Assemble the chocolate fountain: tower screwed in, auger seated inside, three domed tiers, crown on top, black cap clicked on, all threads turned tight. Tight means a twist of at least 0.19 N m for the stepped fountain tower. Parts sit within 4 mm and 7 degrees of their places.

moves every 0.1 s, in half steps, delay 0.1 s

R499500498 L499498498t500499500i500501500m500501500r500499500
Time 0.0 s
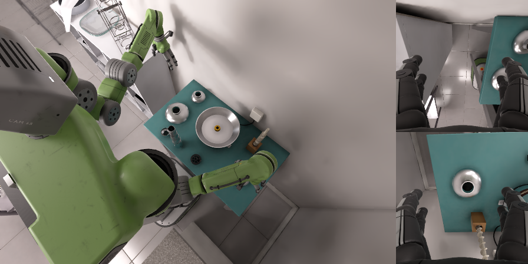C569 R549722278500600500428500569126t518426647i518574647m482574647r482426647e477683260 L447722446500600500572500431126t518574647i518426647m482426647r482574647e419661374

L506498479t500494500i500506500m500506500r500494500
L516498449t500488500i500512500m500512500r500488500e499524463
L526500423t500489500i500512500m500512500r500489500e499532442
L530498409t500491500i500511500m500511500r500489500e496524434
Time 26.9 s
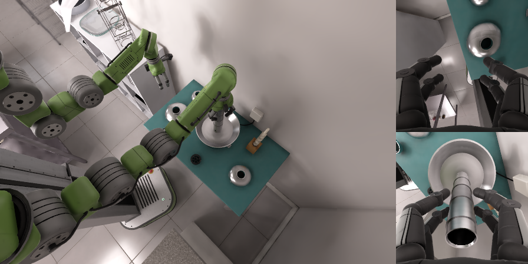C569 R520698345500600500591500542037t518473647i518526646m482526647r482474646e466651291 L447710401500600500547500412068t518543647i518458647m482458647r482542647e390655348

R497498497502390499500
R497498497500392500500
R497498497500392500500
R499496496500392500500
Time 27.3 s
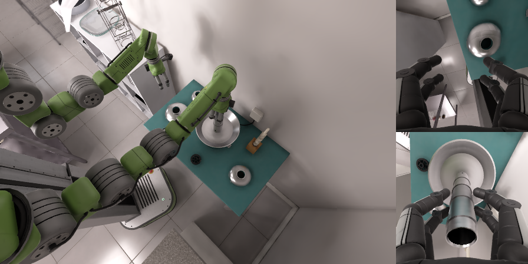C569 R520698345500600500535500594037t518473647i518526646m482526647r482474646e466650291 L447710401500600500547500412068t518542647i518458647m482458647r482542647e390655349

R498498494500390500500
R498498494500390500500
R497498497500392500500
R497498497500392500500
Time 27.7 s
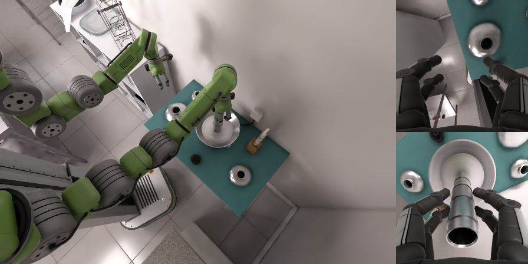C569 R520698345500600500468500595037t518473647i518526646m482526647r482474646e466649291 L447710401500600500547500412068t518543647i518458647m482458647r482542647e390655349

R497498497500390500500
R499498496500390500500
R499498496500392500500
R498498494500392500500
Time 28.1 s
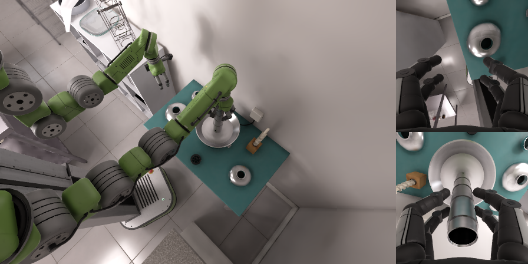C569 R520698345500600500406500535037t518473647i518526646m482526647r482474646e465648291 L447710401500600500547500412068t518543647i518458647m482458647r482542647e390655349

R497498497502390499500
R497498497502392499500
R497498497500392500500
R499496496500392500500
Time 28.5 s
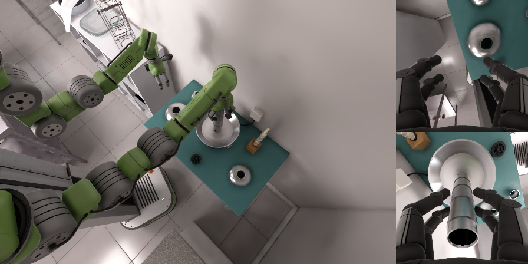C569 R520698345500600500409500459037t518473647i518526646m482526647r482474646e465646291 L447710401500600500547500412068t518543647i518458647m482458647r482542647e390655349

R499496496500390500500
R498500494500390500500
R497500497500392500500
R497498497500392500500
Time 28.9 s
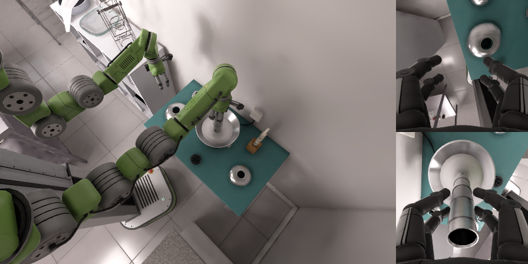C569 R520697345500600500464500407037t518473647i518526646m482526647r482474646e465643290 L447710401500600500547500412068t518543647i518458647m482458647r482542647e390655349

R497496497502392499500
R499498496502390499500
R499498496500392500500t500503500i500498501m500497500r500502501
R499498496500392500500t500509500i500492501m500492500r500507501
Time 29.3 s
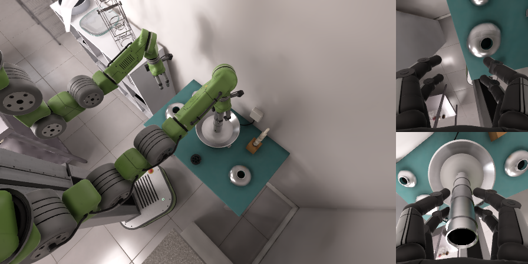C569 R520698345500600500541500409037t518473647i518526646m482526647r482474646e464641290 L447710401500600500547500412068t518542647i518458647m482458647r482542647e390655349

R499498496500398500500t500512500i500488500m500488500r500511500
R499498496500434500500t500505500i500494500m500495500r500506500
R499498496500474500500t500507496i500488495m500488495r500512495
R498498494t500518490i500474486m500473486r500528485
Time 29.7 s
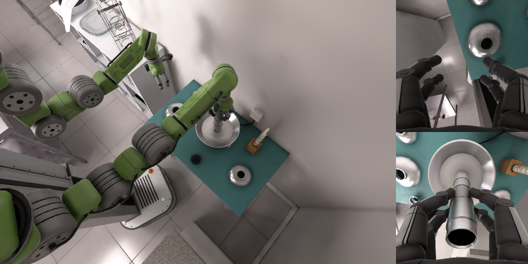C569 R520698345500600500588500453020t519482647i518518647m482519647r482480647e464637290 L447710401500600500547500412068t518543647i518458647m482458647r482542647e390655349

Rt500522489i500469483m500468483r500534482
Ri500472485r500531484
Ri500472485
Rt498519490i500470483m500469483r500533483
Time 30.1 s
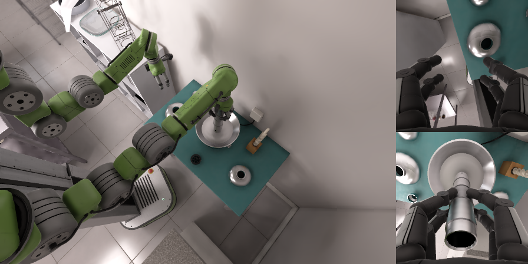C569 R520698345500600500589500455012t520486644i518515645m482516645r482482645e464637290 L447710401500600500547500412068t518543647i518458647m482458647r482542647e390655348

R496494495502524499500t498517491i500472485m500471484r500531484
R496494495502566499500
R497494497500596500500t498520489i500468481m500467481r500535481
R497494497500608500500t498523487i500464478m500463477r500538477
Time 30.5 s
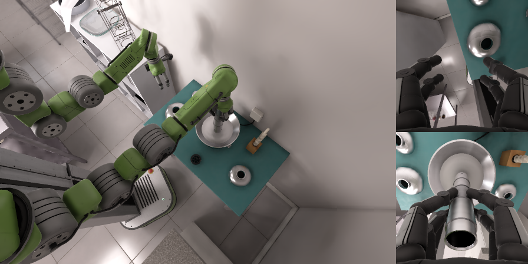C569 R520698345500600500572500431012t520487644i518515645m482516645r482482645e464639290 L447710401500600500547500412068t518543647i518458647m482458647r482542647e390655348

R497494497500608500500t498526484i500461473m500460473r500542473
R497494497500608500500i500461474
R497494497499610498500t498525485
R497494497499610498500
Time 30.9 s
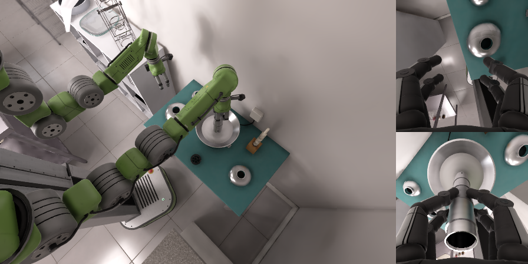C569 R520698344499600500503500400010t521488643i518514645m482516645r482482645e465642290 L447710401500600500547500412068t518542647i518458647m482458647r482542647e390655348

R497494497501608497500
R499494496501608497500
R499494496500610500500
R499494498500608500500
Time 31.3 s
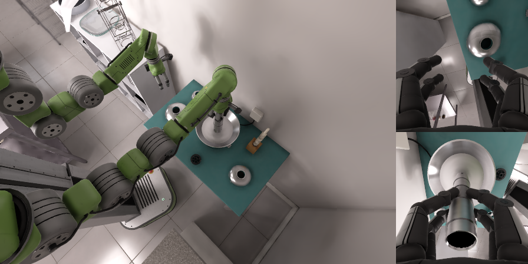C569 R520698344500600500431500427010t521489643i518514645m482516645r482482645e465646290 L447710401500600500547500412068t518543647i518458647m482458647r482542647e390655348

R499494498499608498500
R499494498499608498500
R499494498500608500500
R501494497500610500500
